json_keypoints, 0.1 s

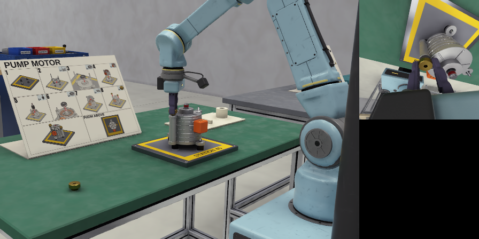R 513 55 138, 0 0 -100, 54 -84 0, 24. Camera -304 899 382, 66 -71 -23, -73 -69 2
{"arm": {"points": [513.8, 54.8, 258.0, 501.5, 73.5, 138.1, 525.3, 36.2, 138.0]}}

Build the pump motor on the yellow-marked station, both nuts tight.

{"arm": {"points": [520.4, 57.5, 259.0, 518.1, 76.0, 139.1, 522.0, 39.5, 139.0]}}
